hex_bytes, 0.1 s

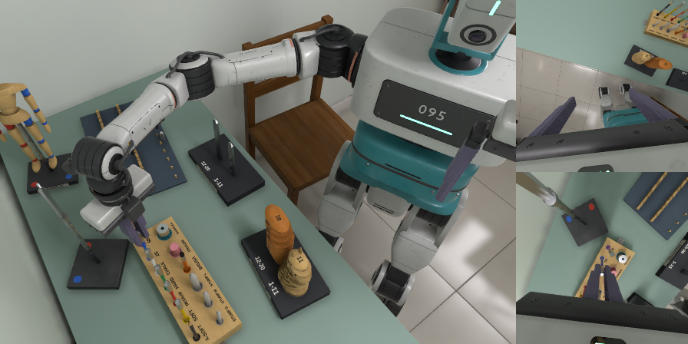R -250 733 386, 1 100 0, 56 -1 83, 11. L 330 467 283, 0 100 0, -86 0 51, 128. Base. Camera 884, 0 80 60, 100 0 0

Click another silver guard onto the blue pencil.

7FF7FE82F800800800FFF800800800800800800000800800800
